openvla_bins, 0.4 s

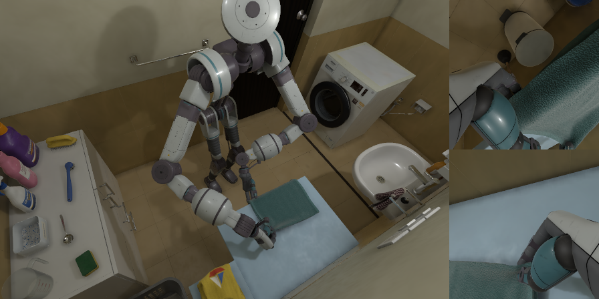R 248 427 1191, 50 -7 86, 29 95 -10, 0, tips 18 45 153, 26 64 154, 6 63 156. L 174 295 1344, 23 72 -65, 3 -67 -74, 77, tips 21 -9 153, 30 -107 154, 6 -107 155. Base. Camera 2055, 6 -57 -82

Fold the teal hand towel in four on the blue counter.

128 128 128 128 128 128 1 128 128 128 128 128 128 128 128 128 126 120 124 128 128 128 166 128 128 128 128 128 128 128 128 128 128 128 128
